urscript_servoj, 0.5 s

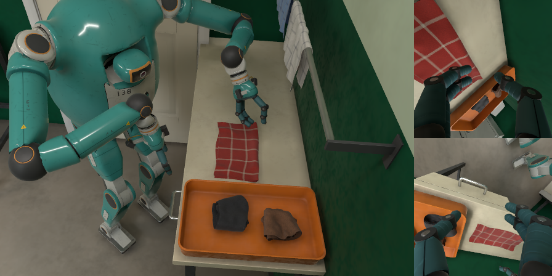R joints 65 48 -59 125 65 -86 -68, 371 -72 891, 16 19 -97, -89 45 -6, 80, tips 0 -49 146, 12 47 147, -12 48 147. L joints 40 63 -34 128 41 -84 -109, 474 254 921, 58 0 -81, 80 18 57, 40, tips 0 29 145, 12 -28 146, -12 -28 147. Torso joints 482. Base. Camera 947 -524 1760, -46 51 -72, 71 70 4
servoj([1.1302, 0.8430, -1.0348, 2.1902, 1.1402, -1.5035, -1.1890]) # right
rq_move(94) # right
set_thumb([0.000, -0.049, 0.146]) # right
set_index([0.012, 0.047, 0.147]) # right
set_middle([-0.012, 0.048, 0.147]) # right
servoj([0.6931, 1.0997, -0.5920, 2.2361, 0.7108, -1.4576, -1.9080]) # left
rq_move(174) # left
set_thumb([0.000, 0.029, 0.145]) # left
set_index([0.012, -0.028, 0.146]) # left
set_middle([-0.012, -0.028, 0.147]) # left
set_torso([0.482])
set_base([0.000, 0.000, 0.0000])

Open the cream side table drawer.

rq_move(93) # right
set_index([0.012, 0.048, 0.147]) # right
set_base([0.004, 0.043, -0.0988])
